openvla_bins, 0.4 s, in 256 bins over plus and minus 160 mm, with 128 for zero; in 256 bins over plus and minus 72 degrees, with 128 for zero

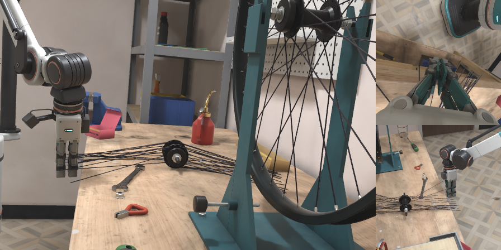R -294 105 966, -16 88 44, -30 -47 83, 5. Camera 275, 10 -98 -15

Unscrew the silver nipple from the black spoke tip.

127 127 131 61 140 110 0
